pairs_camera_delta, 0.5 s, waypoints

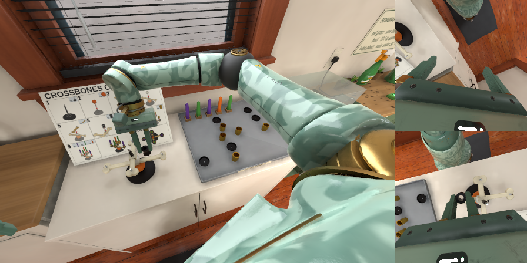R -170 53 467, 10 89 45, -95 21 -21, 22. L -348 204 206, 0 67 74, -45 66 -60, 110. Base. Head -37 48. Camera 552, 0 -67 -74

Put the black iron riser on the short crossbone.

R: position x=-57 y=-16 z=-17 rotation rx=+0.1 ry=+0.0 rz=+0.0 grip=-6 | L: position x=+0 y=+0 z=+0 rotation rx=+0.0 ry=+0.0 rz=+0.0 | base forward=+0 left=+0 turn_left=+0.0 | head pan=+0.1 tilt=+0.0
